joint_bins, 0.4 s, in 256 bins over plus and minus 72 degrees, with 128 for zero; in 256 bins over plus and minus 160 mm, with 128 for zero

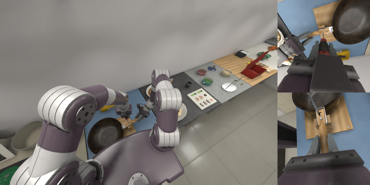R joints 23 39 47 95 60 43 9, 301 -150 112, -11 69 -72, 99 1 -14, 27. L joints -47 11 31 104 0 33 -156, 297 -61 266, 0 0 -100, 38 92 0, 33. Torso joints 883. Base. Camera 10 -33 892, 56 -25 -79, -41 -91 0

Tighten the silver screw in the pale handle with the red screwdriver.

128 128 127 128 127 128 129 163 128 125 126 129 129 132 128 64 128 128 128 128
